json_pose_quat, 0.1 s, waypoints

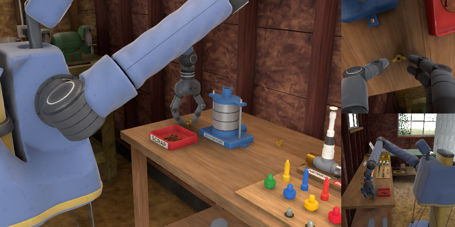R 681 85 32, 0 0 -100, -95 32 0, 46, tips 0 -35 176, 15 34 178, -15 34 178. Base. Camera -263 -1198 594, 53 79 -32, 83 -56 -2
{"arm": {"position": [0.681, 0.085, 0.032], "rotation": [0.002, -0.582, 0.813, 0.001], "gripper": 0.046, "thumb": [0.000, -0.035, 0.176], "index": [0.015, 0.034, 0.178], "middle": [-0.015, 0.034, 0.178]}, "base": [0.000, 0.000, 0.000]}

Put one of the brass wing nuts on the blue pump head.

{"arm": {"position": [0.681, 0.085, 0.025], "rotation": [0.004, -0.585, 0.811, 0.000], "gripper": 0.047, "thumb": [0.000, -0.036, 0.177]}}
